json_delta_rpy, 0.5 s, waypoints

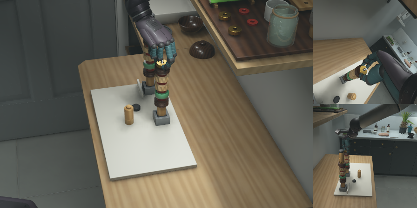R 646 145 235, 4 -3 -100, 81 -58 5, 22, tips 15 28 124, 24 66 125, 5 65 125, -10 40 61, -21 39 56. Base. Camera 815 -1091 1061, -12 78 -62, 99 15 1

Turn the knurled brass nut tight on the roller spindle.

{"arm": {"position": {"x": 0.1, "y": 0.9, "z": -0.1}, "rotation": {"roll": 0.2, "pitch": -0.1, "yaw": -21.7}, "grip": 0.07, "thumb": {"thumb_x": 4.4, "thumb_y": 34.3, "thumb_z": -14.9}, "index": {"index_x": -2.8, "index_y": -18.7, "index_z": -6.9}, "middle": {"middle_x": 0.4, "middle_y": -17.5, "middle_z": -7.8}, "ring": {"ring_x": 0.1, "ring_y": 1.2, "ring_z": -4.4}, "little": {"little_x": -0.4, "little_y": 1.0, "little_z": -3.3}}, "base": {"forward": -0.1, "left": 0.1, "turn_left": 0.0}}
